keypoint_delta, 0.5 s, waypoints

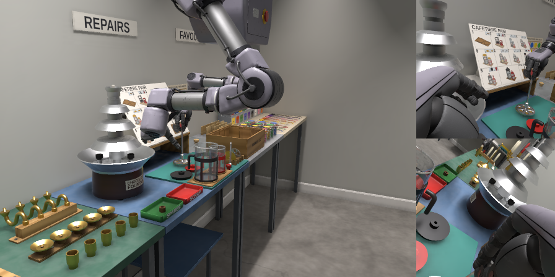R -116 324 1582, -10 99 -9, -51 -13 -85, 0, tips 15 40 123, 20 48 124, 5 54 125, -12 43 56, -28 40 51. L -139 271 1141, 37 68 63, 69 25 -68, 96, tips 15 11 123, 26 -103 125, 5 -104 125, -16 -104 122, -40 -101 104. Base. Camera 513, 0 23 97, 100 -1 0

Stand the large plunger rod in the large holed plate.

R499504501t502515494i499494497m500489494r500500500l500500500 Lt500500501i500498500m500500500r500500500l500500500 B500500500
